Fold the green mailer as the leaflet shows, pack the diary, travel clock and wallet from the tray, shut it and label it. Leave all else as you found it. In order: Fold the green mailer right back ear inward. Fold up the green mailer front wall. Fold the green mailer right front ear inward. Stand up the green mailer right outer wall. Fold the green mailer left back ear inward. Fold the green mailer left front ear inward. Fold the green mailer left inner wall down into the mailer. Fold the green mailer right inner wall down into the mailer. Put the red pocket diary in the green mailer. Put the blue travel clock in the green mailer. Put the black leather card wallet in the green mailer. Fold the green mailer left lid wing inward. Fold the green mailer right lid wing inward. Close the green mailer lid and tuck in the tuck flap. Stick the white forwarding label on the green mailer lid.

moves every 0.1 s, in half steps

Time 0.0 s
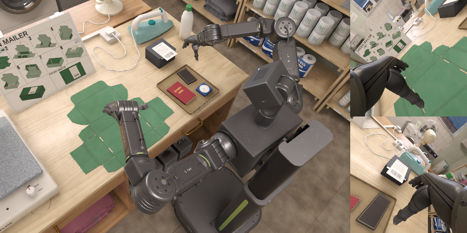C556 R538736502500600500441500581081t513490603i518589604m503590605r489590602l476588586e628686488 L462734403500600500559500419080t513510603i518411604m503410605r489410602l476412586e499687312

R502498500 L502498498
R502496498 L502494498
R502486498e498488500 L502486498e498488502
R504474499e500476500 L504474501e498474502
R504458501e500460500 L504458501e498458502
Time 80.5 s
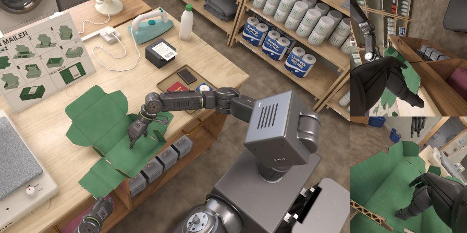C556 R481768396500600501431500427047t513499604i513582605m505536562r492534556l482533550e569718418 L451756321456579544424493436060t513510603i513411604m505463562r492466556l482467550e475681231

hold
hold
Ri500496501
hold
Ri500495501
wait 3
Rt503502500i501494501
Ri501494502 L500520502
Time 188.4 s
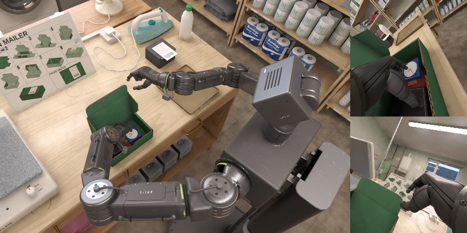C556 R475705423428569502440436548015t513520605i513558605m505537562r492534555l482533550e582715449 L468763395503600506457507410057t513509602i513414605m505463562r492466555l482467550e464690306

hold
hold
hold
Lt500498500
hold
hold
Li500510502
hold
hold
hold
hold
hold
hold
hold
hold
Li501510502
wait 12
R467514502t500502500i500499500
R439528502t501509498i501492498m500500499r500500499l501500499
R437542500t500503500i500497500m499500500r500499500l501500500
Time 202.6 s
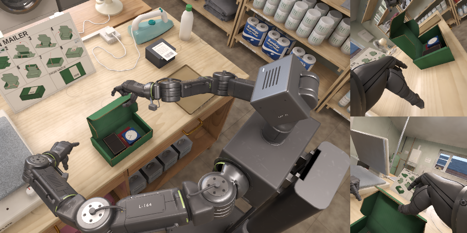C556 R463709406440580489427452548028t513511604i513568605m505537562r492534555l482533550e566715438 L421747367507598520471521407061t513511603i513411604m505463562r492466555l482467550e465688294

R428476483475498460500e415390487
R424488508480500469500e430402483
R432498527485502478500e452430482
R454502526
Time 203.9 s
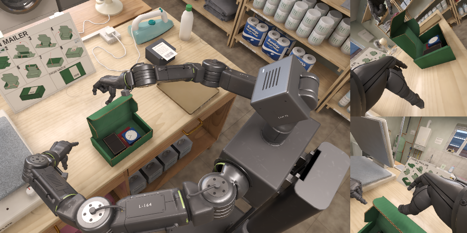C556 R449707407459588477419476553028t513511604i513568605m505537562r492534555l482533550e552698434 L421747367506598520471521407061t513511603i513411604m505463562r492466555l482467550e465689294

hold
hold
L504498501
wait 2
Rt500498501i500503501m500500503r500499501
Rt500492501i501510501m499503517r500497509l500500502
Rt500484500i503516500m498521536r499504529l501500520
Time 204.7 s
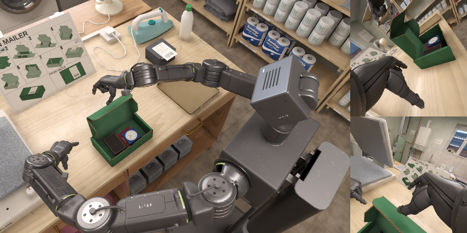C556 R449707407459588477419476553036t513507605i513574606m505537573r492532561l482532551e552698434 L421747367506598520471521407061t513511603i513411604m505463562r492466555l482467550e465689294

Rt500482498i505516498m498541538r497532545l498517538
Rt500486498i504512498m499548525r497555537l493546536
Rm500531508r498551517l493550518
Rm500517500r501525502l496538498
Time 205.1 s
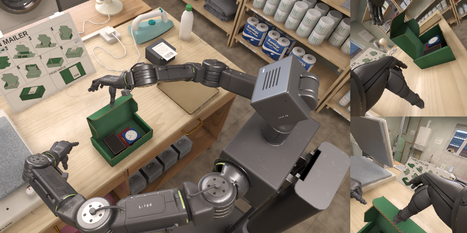C556 R449707407459588477419476553081t513490603i518589604m503584606r489584604l476576591e552698434 L421747367506598520471521407061t513511603i513411604m505463562r492466555l482467550e465689294

Rr501511498l501515495
Rl501506497
Rl501503499
Rl500502499 Li501500500m500500506r500501502
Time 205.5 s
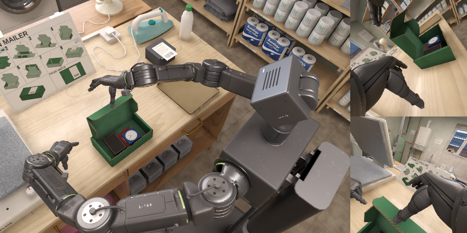C556 R449707407459588477419476553081t513490603i518589604m503589605r489590602l477586587e552698434 L421747367506598520471521407061t513511603i513411604m505463562r492466555l482467550e465689294

Li503500500m499495521r500503513l501502506
Li504500500m498474538r498487537l500497526
Lm498454535r497459544l496475539
Lm499457520r497446531l494451531
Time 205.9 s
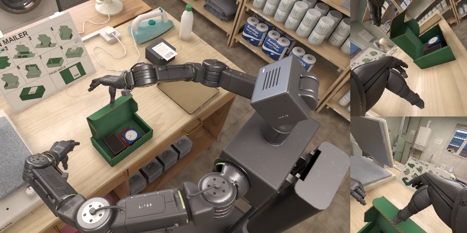C556 R449707407459588477419476553081t513490603i518589604m503589605r489590602l477588586e552698434 L421747367506598520471521407077t513511603i517411604m503432604r489444599l481456585e465689294

Li501500500m500471505r499456510l495452512
Lm500486500r501481500l497468496
Lr501491499
R504500501t500503501i500496501m500496500r500496500l500497502 L504498501l499494497
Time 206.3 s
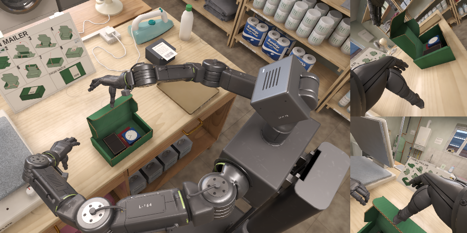C556 R449707407459588477419476553081t513490603i518589604m503589605r489590602l477588586e552698434 L421747367506598520471521407080t513511603i518411604m503411605r490412603l477414587e465689294

R506502499500498500500t500509501i500491501m500491500r500491500l500493504 L503502504
R506506499t500511501i500488501m500488500r500488500l500491504 L503506510
R506508497t500512500i500488500m500488500r500489500l500490504 L502508512
R504508497t500511500i500489500m500488500r500488500l500491502 L502510514500498500500e497518522
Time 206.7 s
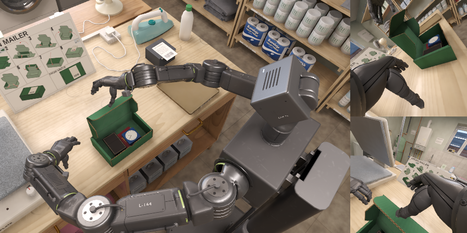C556 R449708407459588476418476553060t513503605i518575605m503576605r489576602l477577591e553699435 L421748369506598520471521407080t513511603i518411604m503411605r490410602l476413586e465689295

R504508497t500505500i500499500m500497500r500494500 L500510514e502518518
R506508497t500513500i500493500m500496500r500494500l500495500 L500510514
R506508497500498500500t500503500i500497500m500497500r500498500l500497500 L502510514
R506508497t500503500i500496500m500495500r500497500 L502508514
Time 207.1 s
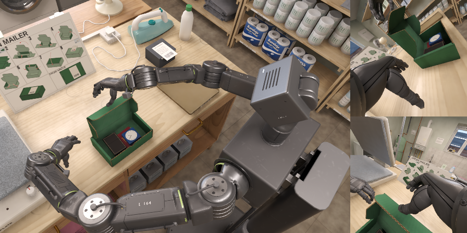C556 R449710406459588476418476552045t513512605i518569605m503570605r490570602l477570591e553700435 L420750371506598520472521406080t513511603i518411604m503411605r490410602l476413586e465691297

R506508497t500509499i500496500 L502508514
R506508497t500499500i500499500m500499500r500499500 L502508514
R506508497t500498500 L500510514
R507512495500498502500 L500510512500498502500
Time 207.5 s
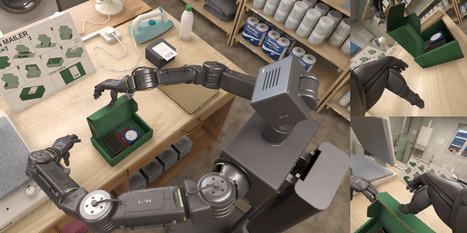C556 R450711405459588476418476552043t513512605i518567606m503568605r490568602l477570591e554701435 L420752373506598520472521406080t513511603i518411604m503411605r490410602l476413586e465693300

R514520488 L502510512
R525528477502498502500 L502510514
R539530463503500504500 L502510514
R551532452503500504500 L502508514
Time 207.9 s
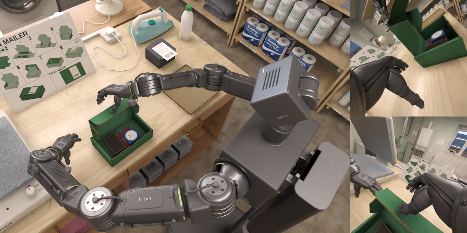C556 R453715402458588477418474551043t513512605i518567605m503568605r490568602l477570591e555704435 L420754375506598520472521406080t513511603i518411604m503411605r490410602l476413586e465694303

R555534447503500506500t499499500 L502508514
R558540445e522540499 L508510517
R555546447503500504500e523540497 L521512527500498500500
R553552450503500504500e523542495 L537516539e505518509
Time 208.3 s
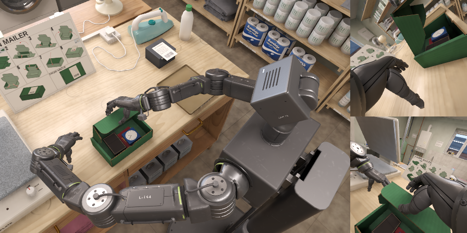C556 R462722393455587478419471551043t513512605i518567605m503568605r490569602l477570591e559711435 L421756379506598520473521406080t513511603i518411604m503411605r490410602l476413586e465695305

R548558454503500506500t499497500e525546491 L556518554e505518507
R544568457503500504500t500499500r500498500 L567520561e503516506
R537580462501500504500m499499500 L567522559
R528582471r498498501 L562522550
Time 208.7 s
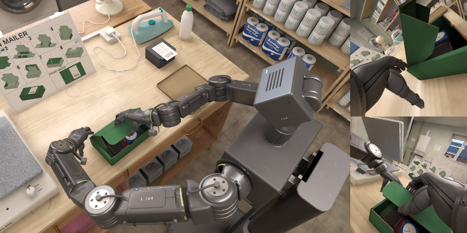C556 R469730386451585481420466550044t513510605i518567605m503567605r491565601l477570591e563718433 L431759387505598520473521406080t513511603i517411604m503411605r490410602l476413586e466697306

R516560484498500500500t500501500 L554518535
Rr498504502 L548512518
R504514499r497508502 L536506505
Rr497511503 Li505502501
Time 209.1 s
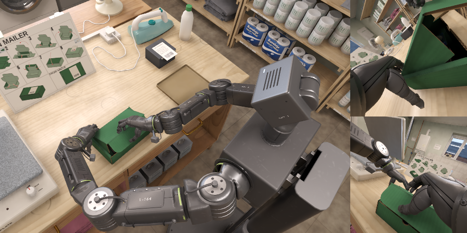C556 R471736384451585481421466550044t513511605i518567605m503567605r490558600l477570591e566722432 L436761391505598521475521406080t513511603i512409603m502410605r490410602l476413586e466698304

R499504504500498500500r497513503
Rr498515503 Li508503502
R498504504r498517503 Li509503502
Rr498519503 Li510503501
R496512512500496502500r498521503 Li511505502
